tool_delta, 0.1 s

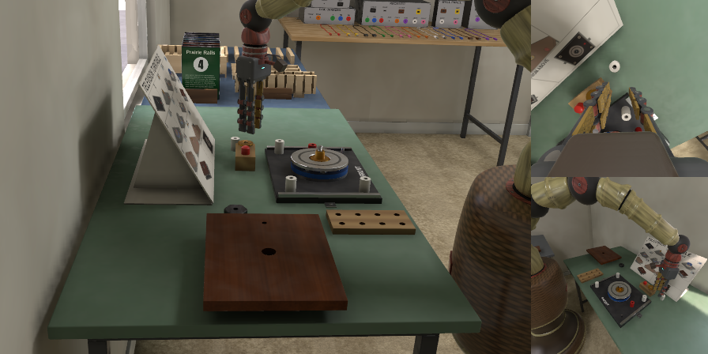R -14 492 1553, 0 100 0, 53 0 85, 38. Base. Camera 577, 2 38 92, 100 -4 0

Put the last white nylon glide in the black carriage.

R539494504500501510500 B500500500
